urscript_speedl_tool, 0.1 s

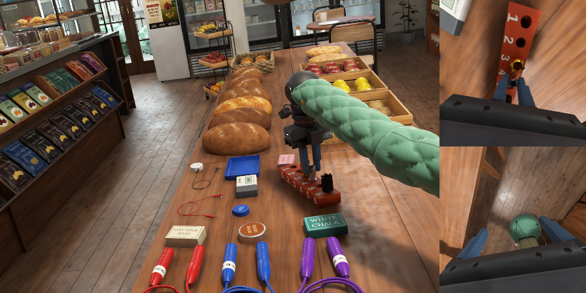R 724 293 1040, 0 100 0, 87 0 50, 110. L 160 494 1059, 0 100 0, 95 -1 32, 21. Camera 560, -6 35 93, 99 16 0

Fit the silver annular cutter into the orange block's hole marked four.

speedl(in_tool([0.000, -0.001, 0.000, 0.00, 0.00, 0.00]), a=5) # right
rq_move(0) # right
speedl(in_tool([-0.006, 0.007, 0.015, -0.01, -0.02, 0.00]), a=5) # left
rq_move(149) # left
